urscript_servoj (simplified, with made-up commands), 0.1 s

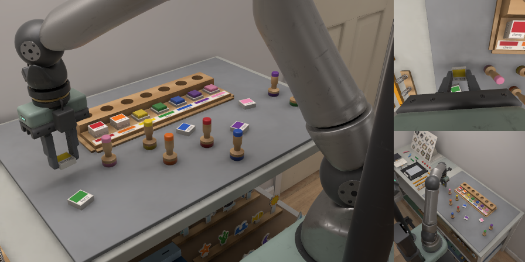R joints -30 24 13 94 -6 62 38, 445 334 923, 0 0 -100, 10 -99 0, 32. Torso joints 401. Camera -229 556 1371, 67 -54 -51, -64 -77 -1
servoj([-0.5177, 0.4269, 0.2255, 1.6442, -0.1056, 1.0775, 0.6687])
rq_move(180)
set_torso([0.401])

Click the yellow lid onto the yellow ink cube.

servoj([-0.4492, 0.3761, 0.2124, 1.6371, -0.0856, 1.1327, 0.5962])
rq_move(203)
